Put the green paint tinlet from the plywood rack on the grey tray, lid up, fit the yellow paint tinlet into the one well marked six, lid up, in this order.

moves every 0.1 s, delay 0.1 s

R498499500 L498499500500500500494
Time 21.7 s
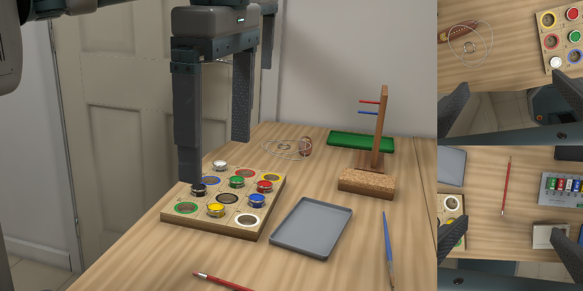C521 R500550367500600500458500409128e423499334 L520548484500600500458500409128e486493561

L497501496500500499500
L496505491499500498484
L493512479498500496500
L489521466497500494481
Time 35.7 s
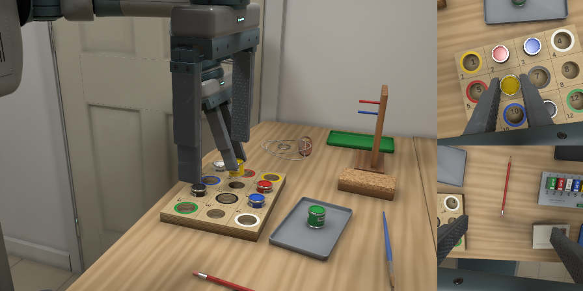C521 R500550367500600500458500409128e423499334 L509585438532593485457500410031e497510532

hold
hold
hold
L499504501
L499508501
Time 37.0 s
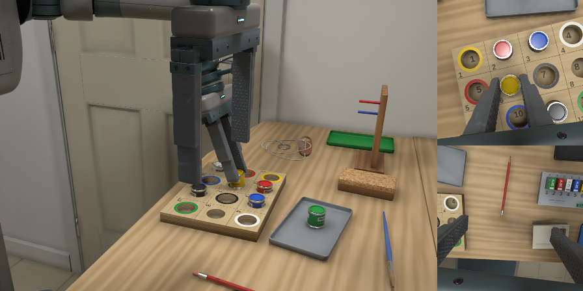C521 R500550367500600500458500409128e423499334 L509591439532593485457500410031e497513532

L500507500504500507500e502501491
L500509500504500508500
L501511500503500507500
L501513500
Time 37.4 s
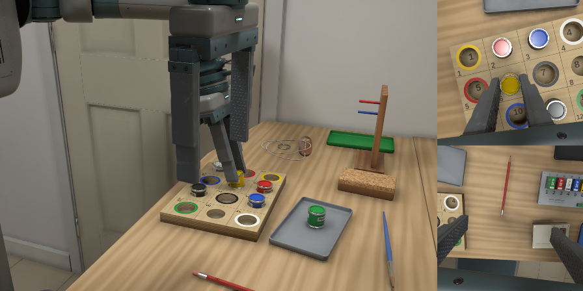C521 R499550367500600500458500409128e423500334 L509591439525596488457500410031e497512531

hold
hold
L503511499501499500500
hold
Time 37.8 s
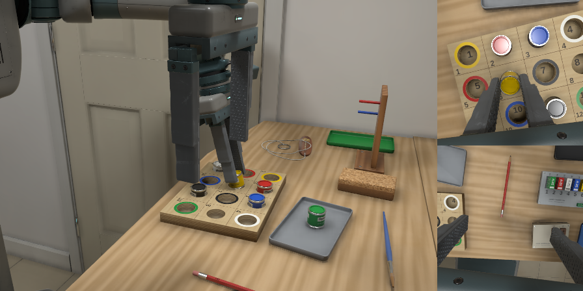C521 R499550367500600500458500409128e423500334 L508592439523597489457500410031e497513531

hold
hold
hold
L499498501502500504500
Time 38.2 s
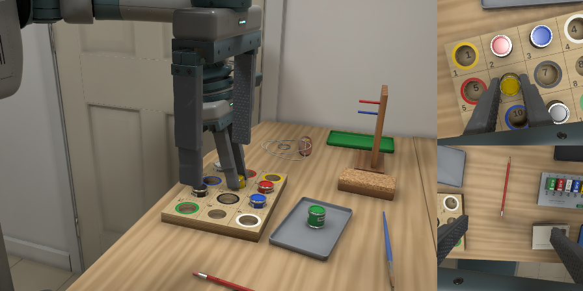C521 R500550366500600500457500410128e423500334 L510595439523597490458500409031e497514530

L498496501505500509500
L499497500507500514500e502494482
L500499499507500515500
L499501499505500511500
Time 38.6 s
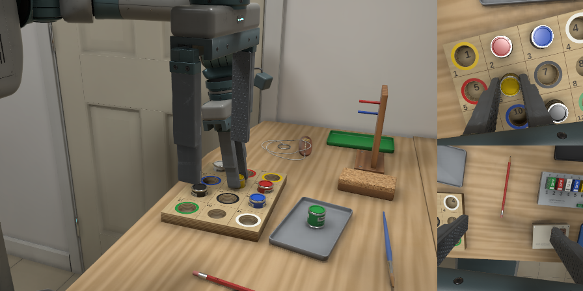C521 R500550367500600500458500409128e423498334 L510594439511599496458501409031e498512526

L499503499
hold
L498501500
hold
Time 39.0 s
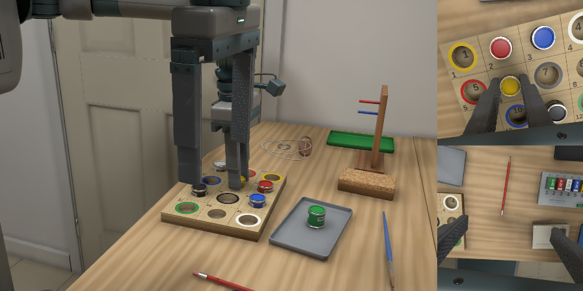C521 R500550367500600500458500409128e423498334 L510595439506600498458500409031e498512524

hold
L498500500500500501519
hold
L499500500
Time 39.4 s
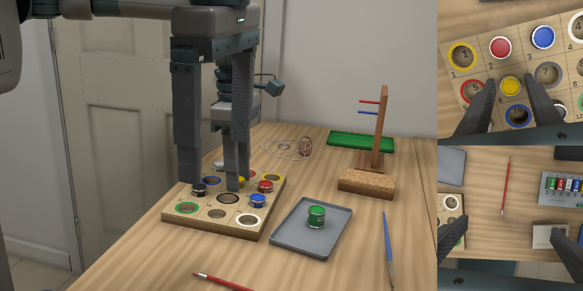C521 R500550367500600500458500409128e423498334 L510595439505600498458500409050e498513524

hold
L499498500
L499493500
L499485500
L498471502
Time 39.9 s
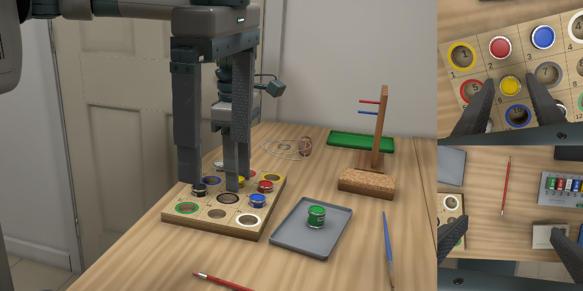C521 R500550367500600500458500409128e423498334 L510594439505600498458500409050e498512524

L496459505
L492451510
L490451514e498474514
L489459515e498478512
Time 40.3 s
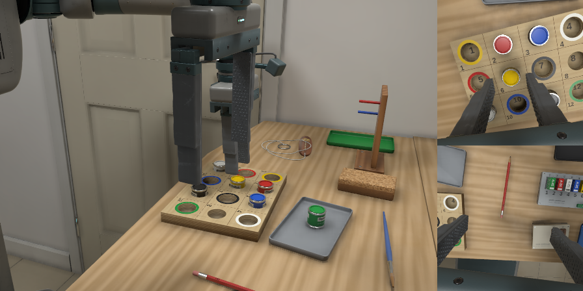C521 R500550367500600500458500409128e423498334 L509582441505600497458500409050e498505528

L491471512e498483508
L494483507
hold
hold
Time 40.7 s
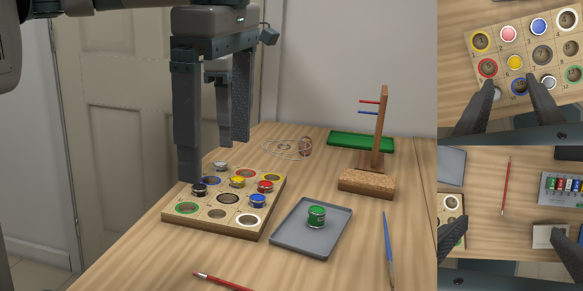C521 R500550367500600500458500409128e423499334 L506573444505600497458500409050e497500531

hold
hold
hold
hold
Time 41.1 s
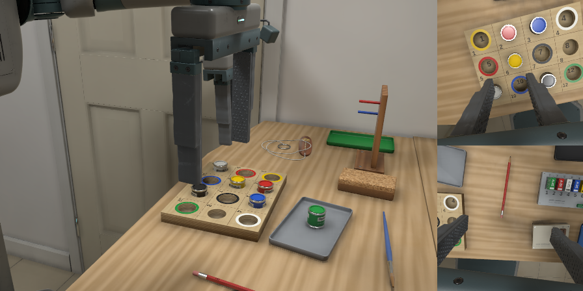C521 R500550367500600500458500409128e423499334 L506573444505600498458500409050e497500531

hold
hold
hold
hold
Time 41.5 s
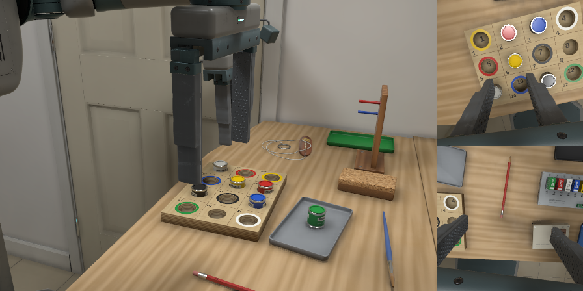C521 R500550367500600500458500409128e423499334 L506573444505600498458500409050e497500531

done
